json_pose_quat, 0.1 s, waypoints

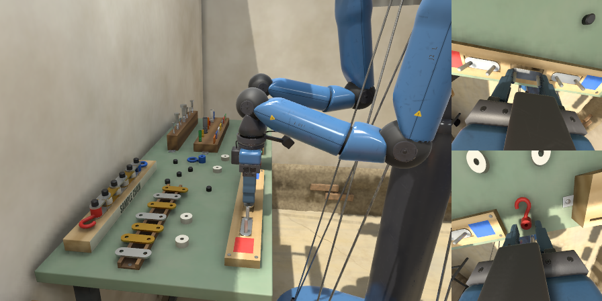R 301 -218 48, 0 0 -100, -28 -96 0, 36. L 377 48 55, 0 0 -100, -23 -97 0, 57. Base. Camera 522 776 452, -11 -93 -36, -99 11 1
{"right": {"position": [0.301, -0.218, 0.048], "rotation": [0.001, -0.990, 0.142, -0.001], "gripper": 0.036}, "left": {"position": [0.377, 0.048, 0.055], "rotation": [0.001, 0.993, -0.118, -0.001], "gripper": 0.057}, "base": [0.000, 0.000, 0.000]}

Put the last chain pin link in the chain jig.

{"right": {"position": [0.302, -0.216, 0.038], "rotation": [0.002, -0.990, 0.142, -0.002]}, "left": {"position": [0.377, 0.048, 0.047], "rotation": [0.027, 0.992, -0.118, 0.042], "gripper": 0.047}, "base": [-0.001, 0.000, -0.001]}
